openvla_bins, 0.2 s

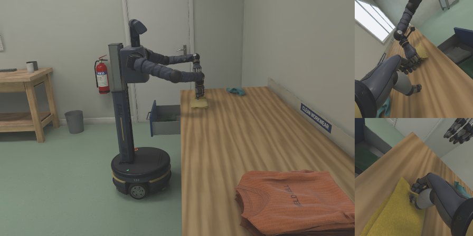R 171 -165 2406, 5 96 28, 1 -28 96, 8, tips 16 40 121, 21 62 124, 4 64 124, -13 63 122, -28 64 109. L 161 -358 2581, 4 100 7, 2 -7 100, 45, tips 15 -17 124, 21 -77 125, 4 -77 125, -12 -78 121, -27 -80 109. Base. Camera 1490, -4 -94 -34

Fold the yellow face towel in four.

128 129 127 128 128 128 0 128 128 128 128 128 128 128 128 128 128 127 128 128 128 128 128 128 128 128 128 128 120 128 128 128 128 128 128 128 128 128 128 128 128 128 128 128 128 128 128
